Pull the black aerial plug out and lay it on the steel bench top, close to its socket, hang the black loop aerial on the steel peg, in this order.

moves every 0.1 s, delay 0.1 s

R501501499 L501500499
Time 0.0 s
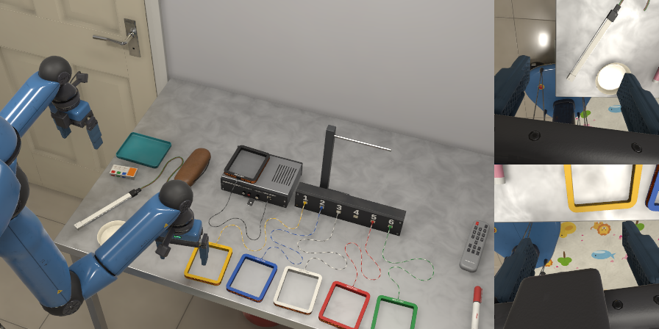C546 R462839496501600500598500481094e404806447 L393805567509600503588494454094e338776510

R501501499 B501496500
L501501499 B504486500
B508473500
R506504499 B511461500
B514452500
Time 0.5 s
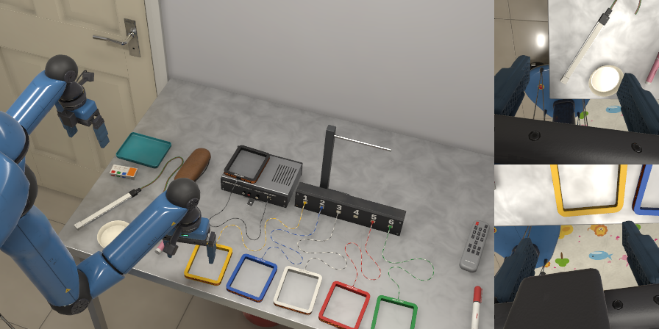C546 R471838497501600500598499481094e415806448 L402805568510600503588493454094e349776511

B516445499
B516442499
B515444500
B514446500
B512453499
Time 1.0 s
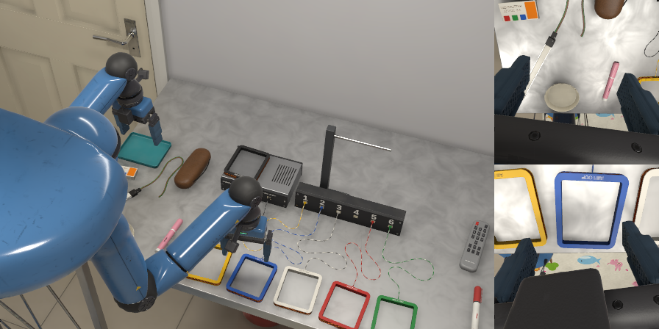C546 R507840498500600501598500481094e446806451 L438805569508600503588494453094e380776514

B510465500
B507479500
B504492500
hold
hold
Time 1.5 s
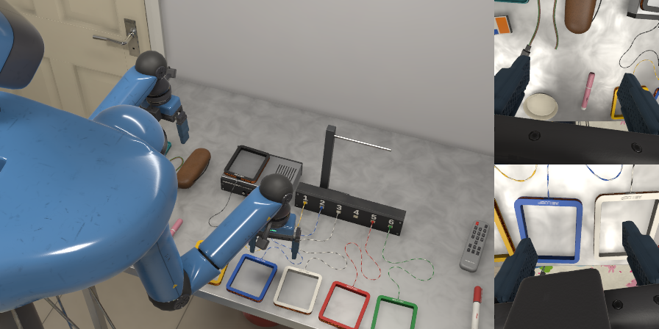C546 R516840501500600500598500481094e457806452 L448806572508600502588494454094e391776516

hold
hold
hold
hold
hold
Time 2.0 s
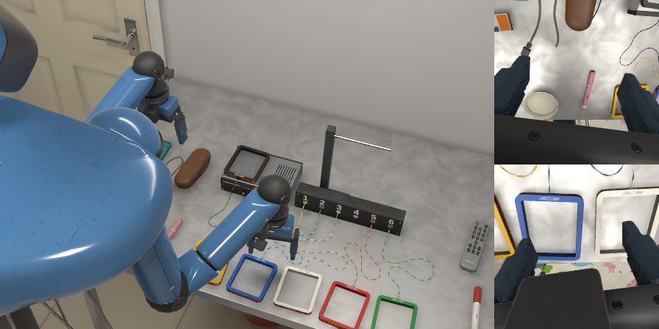C546 R516839500500600500598500481094e457806452 L448805571509600503588494453094e391776515

hold
hold
R495502517506500496460
R492505536512500493460
R491506542515500493460
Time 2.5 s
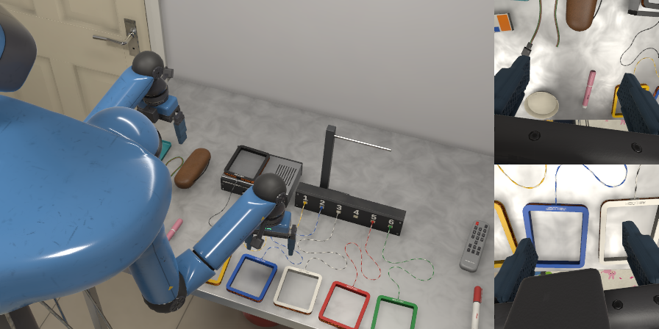C546 R515840506505600507598497481094e456807451 L447805571509600503588494454094e391776515

R492506541516500493500
R493507537516501494500
R494507534517501494460
R496508532517502495469
R497509530517502496500
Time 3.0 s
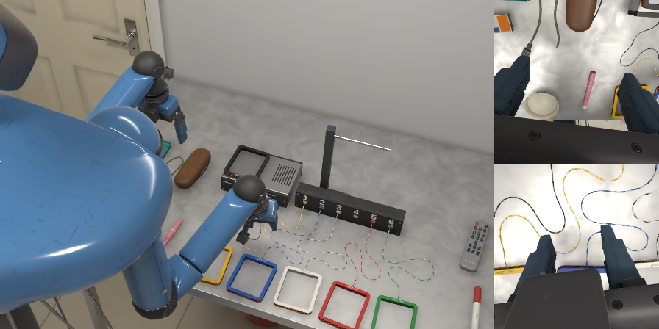C546 R511843526517592535597491477044e451807447 L447805571509600503588494454094e391776515

R498509529517503497500
R499510527517503497500
R501511525517503497500
R501511522517504499500
R502512519517504499500
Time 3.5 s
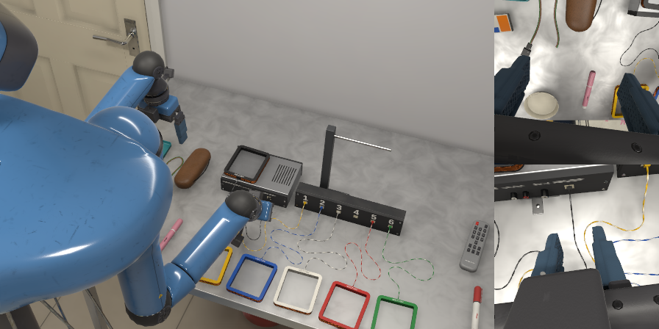C546 R511848542524576560595494469034e448807444 L447805571509600503588494454094e391776515

R504511516516504499500
R503507509510503500500
R502503503
hold
R500501500
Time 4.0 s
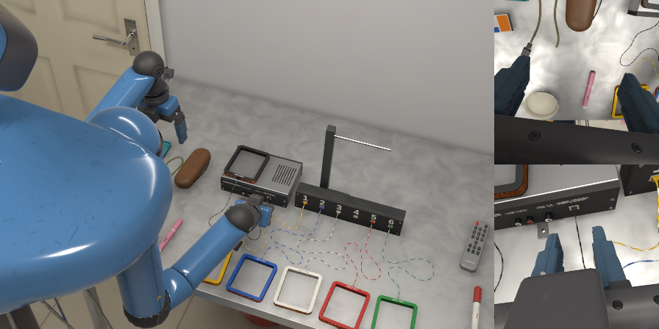C546 R512852547527564571593500464034e447807442 L447805571509600503588494454094e391776515

hold
hold
hold
R500502500
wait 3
R503506506500500500491
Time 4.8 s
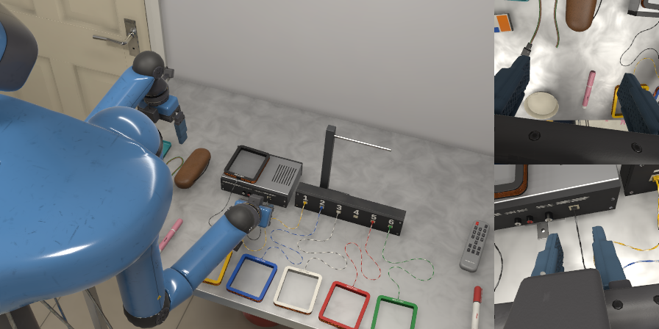C546 R512852547527564571593500464034e447807442 L447805571509600503588494454094e391776515

R506511513
R507512515
R506511514
R504507511
R502503508
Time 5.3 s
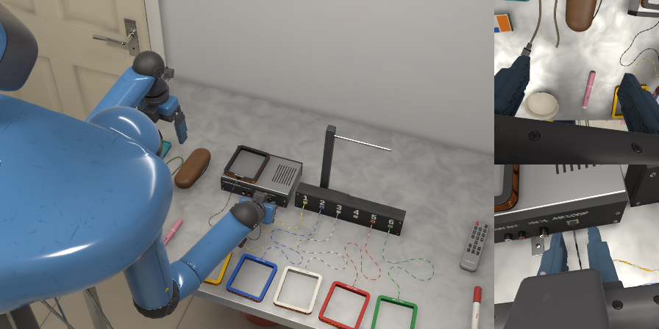C546 R515857555527564571593500464025e452807449 L448806571509600503588494454094e391776515

R501501503
hold
R500501500
hold
hold
hold
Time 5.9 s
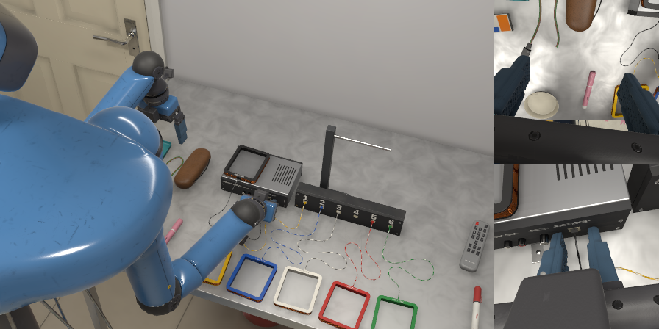C546 R515857556527564571593500464025e453807450 L447805571509600503588494454094e391776515

R500501500500500500475
hold
hold
hold
hold
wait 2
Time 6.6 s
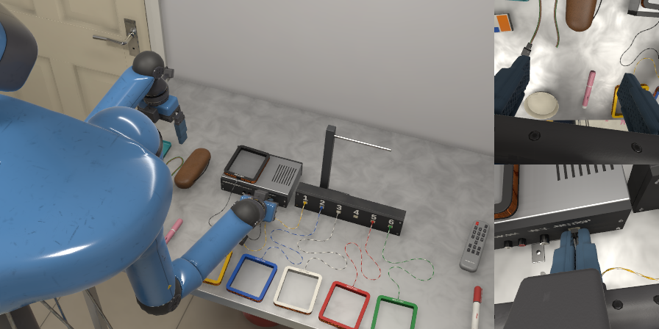C546 R515857556527564571593500464006e453807450 L447805571509600503588494454094e391776515

hold
R500501498
R499501496
R497501493
R495501488
R495501487
hold
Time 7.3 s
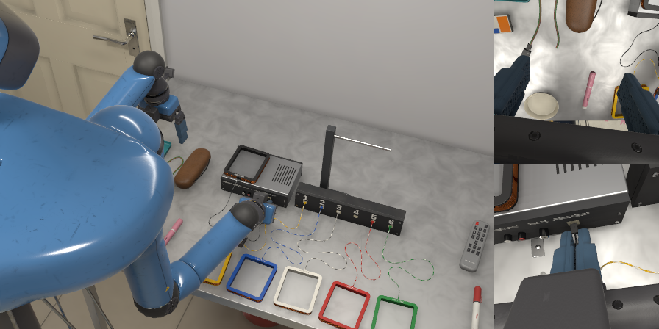C546 R514857553527564571593500464006e451807448 L448806571509600503588494454094e391776515

hold
hold
hold
hold
hold
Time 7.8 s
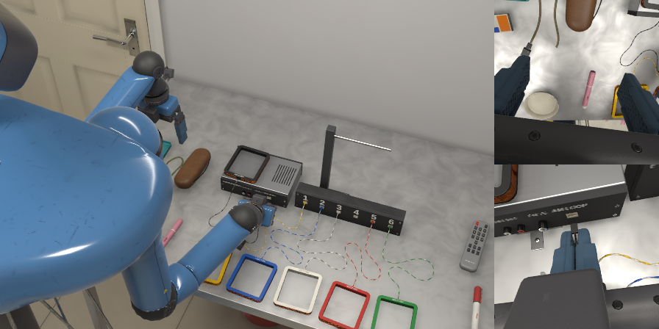C546 R514857552527565571593500464006e450807447 L448806571509600503588494454094e391776515

hold
hold
hold
hold
R499503498494500502500
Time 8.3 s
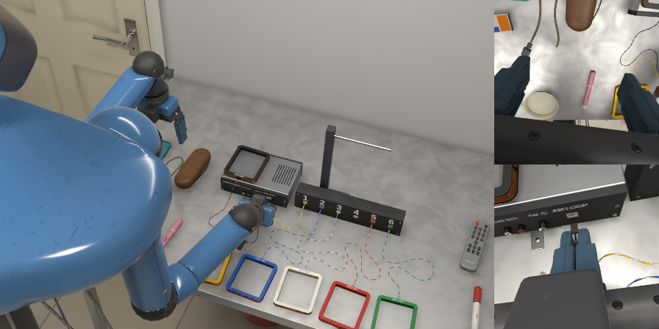C546 R514857552527564571593500464006e450807447 L447805571509600503588494454094e391776515

R498504494487500505500
R497503492484500506500
R497503492484500506500
R498503493484500506500
R498503493484500506500
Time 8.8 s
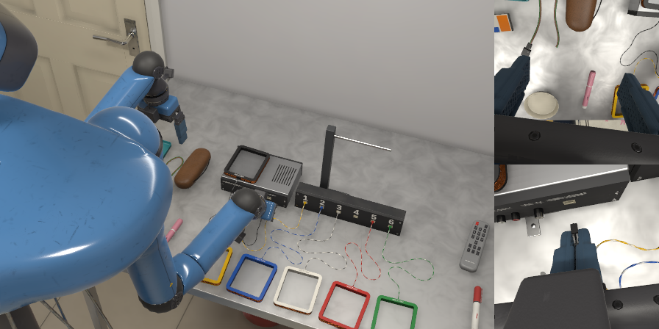C546 R513858548520584551593500464006e455807453 L447805571509600503588494454094e391776515

R497503493484500506500
R497503493484500506500
R497503494485500506500
R498503495486500506500
R499505496491500503500
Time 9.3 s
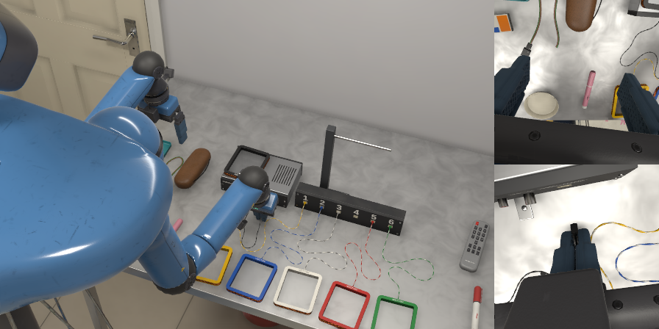C546 R511859545509597524593500464006e462804464 L447805571509600503588494454094e391776515

R499506498496500501500
hold
R500502499
hold
hold
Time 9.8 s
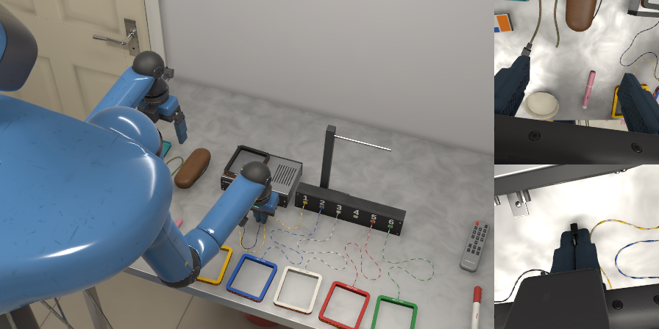C546 R511861544508597521593500464006e462804465 L447805571509600503588494454094e391776515

R500501500500500500514
hold
hold
hold
hold
hold
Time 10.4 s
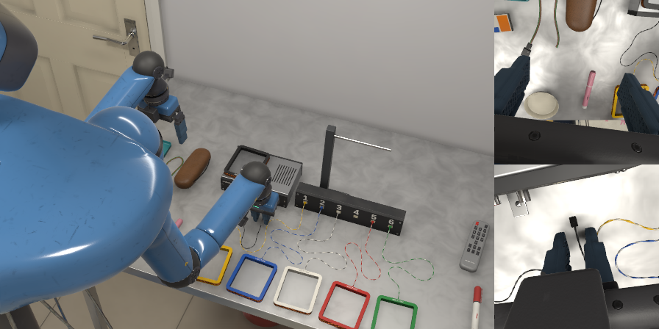C546 R511861544508597521593500464020e462804465 L447805571509600503588494454094e391776515

hold
hold
hold
R498487501505500498516
R496473503510501496500
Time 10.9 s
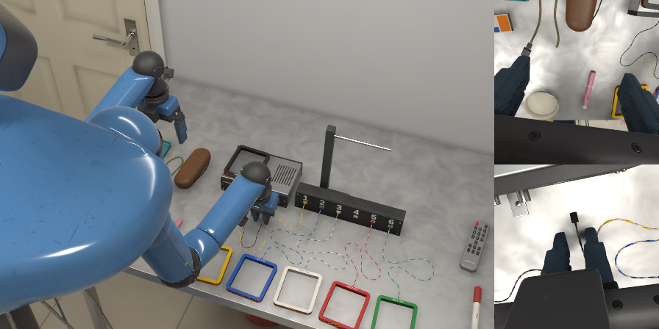C546 R511858544510597524593500464020e461804464 L448806571509600503588494454094e391776515

R491468509513501495500
R486468516515501494500
R483471521516501493500
R481476524516501494500
R479483529515501495500
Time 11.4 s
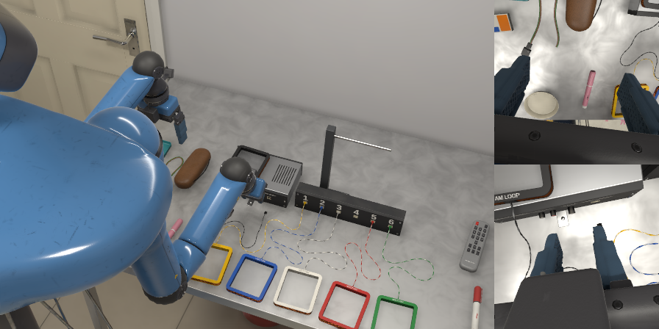C546 R504843552520586546593499462036e455806456 L447805571509600503588494454094e391776515

R478489533513501495500
R476493535512501495500
R475496536512501495500
R474497536512501495500
R475497534511501496500
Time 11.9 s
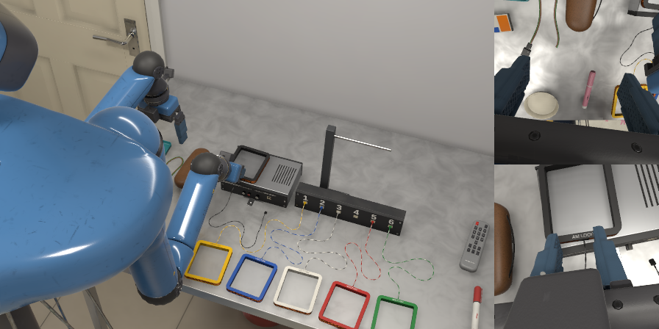C546 R490837573530569566592499460036e452806457 L448805571509600503588494454094e391776515

R485499520507500498500
R495500506
R500501500
hold
hold
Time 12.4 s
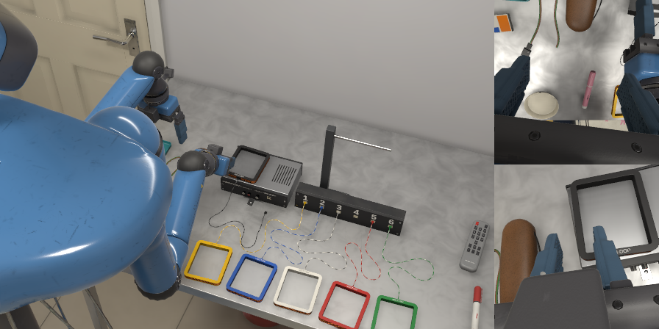C546 R486836578531564570592500460036e452806459 L448805571509600503588494454094e391776515

hold
R504507510
R509512518
R509513518500501500500
R507514513
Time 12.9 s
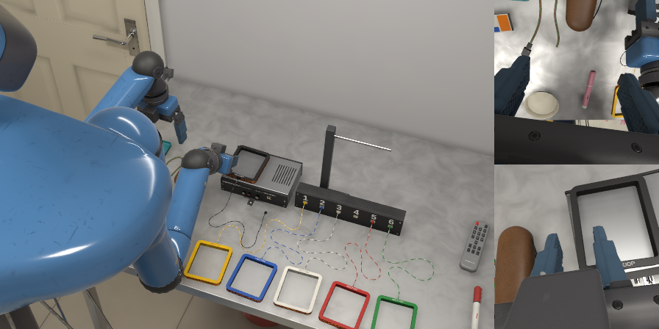C546 R489840584531564570591500459036e453805465 L447805571509600503588494454094e391776515

R504513508
R502512503
R500507501
hold
hold
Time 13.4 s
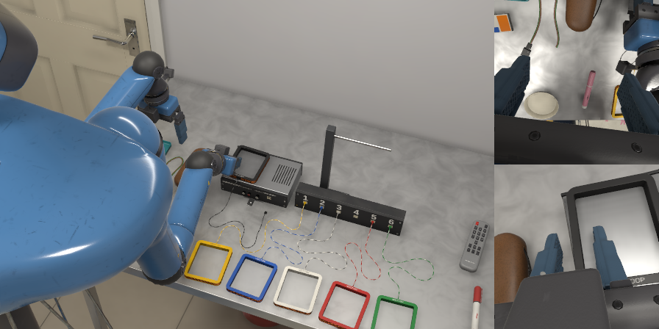C546 R490845586531564570591500459036e454804467 L447805571509600503588494454094e391776515

hold
R500501500500500500464
hold
R500501499
hold
hold
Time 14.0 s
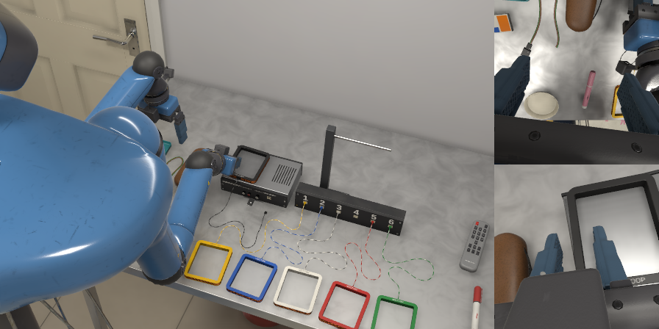C546 R490845586531564570591500459030e454804467 L447805571509600503588494454094e391776515

hold
hold
hold
R501494498499500498500
R502482493497501496500
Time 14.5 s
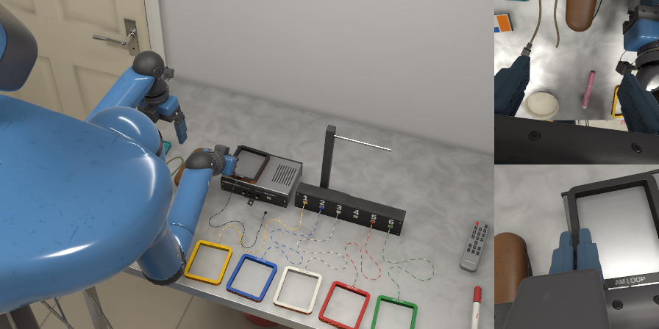C546 R490844586532564570591499459008e454804467 L447805571509600503588494454094e391776515

R507476487495502493500
R515479482493502491500
R524485477492503488500
R532491473491503486500
R536494471490504485500
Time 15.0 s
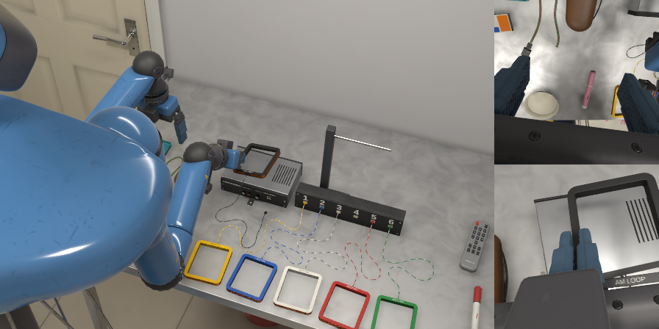C546 R500833575547565559587476457008e454805463 L447805571509600503588494454094e391776515

R537494471489504485500
R538494470489504485500
R538493469490504485500
R538493469490504485500
R540494470489504484500
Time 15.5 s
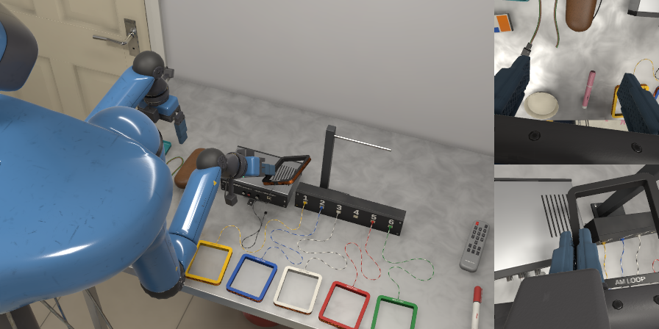C546 R521829558569559542573444460008e454806458 L447805571509600503588494454094e391776515

R540493472489504484500
R541493474490504485500
R542493477490503485500
R542493480490503484500
R542492482490504484500
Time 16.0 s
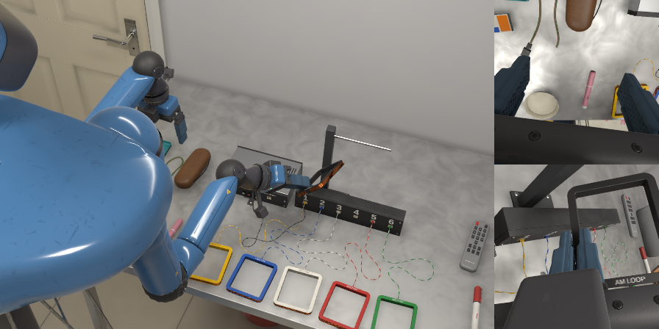C546 R545825544586543527550419470008e456806458 L447805571509600503588494454094e391776515

R543492484490504485500
R543492484489504485500
R544492484489503485500
R543492488490503485500
R542493495491503486500
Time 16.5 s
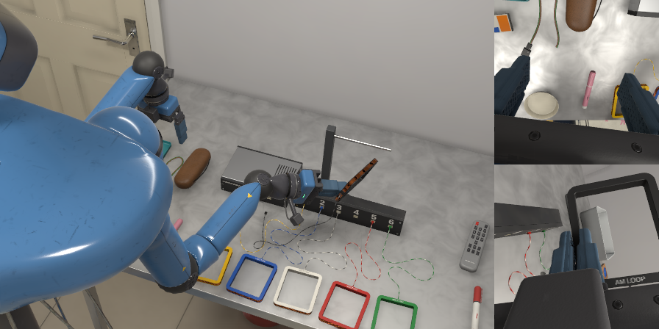C546 R569820535597520514522404486008e463804464 L447805571509600503588494454094e391776515

R539495506492503488500
R536498518494502490500
R532499524495502492500
R529500524495502493500
R525500522495501494500
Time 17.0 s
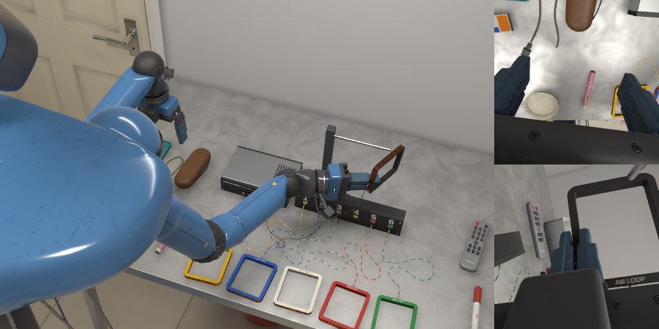C546 R587818542600504508504400496008e476797477 L448805571509600503588494454094e391776515

R514500513497500496500
R504501504
hold
hold
hold
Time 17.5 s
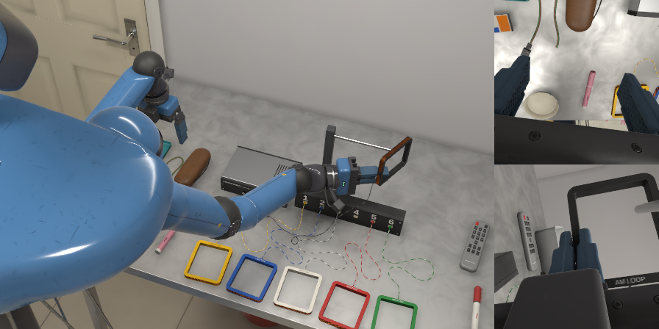C546 R592818547600500507500400500008e485789487 L447805571509600503588494454094e391776515

hold
hold
hold
hold
hold
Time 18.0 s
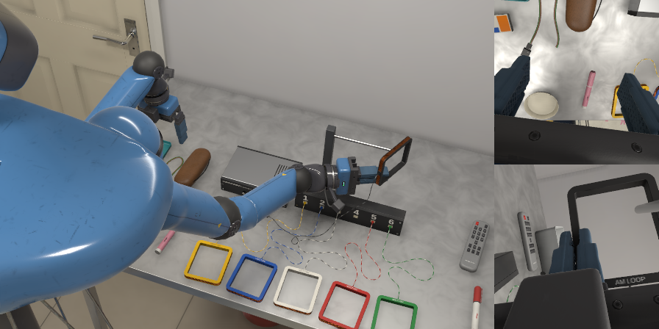C546 R592818547600500507500400500008e485789487 L448806571509600503588494454094e391776515

hold
R493502505500493500500
R485503511500487500500
R482503511500485500500
R482502512500484499500
